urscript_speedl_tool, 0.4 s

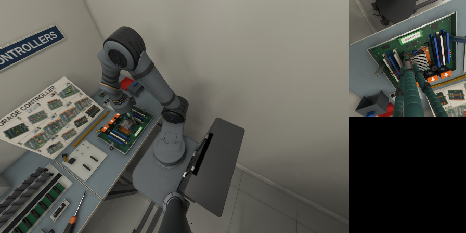R -284 669 376, 0 100 0, -13 0 -99, 30. Base. Camera 750, 0 86 51, 100 0 0

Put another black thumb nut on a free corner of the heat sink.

speedl(in_tool([-0.133, 0.042, -0.022, 0.00, 0.00, -1.13]), a=5)
rq_move(195)
set_base([0.000, 0.000, 0.000])
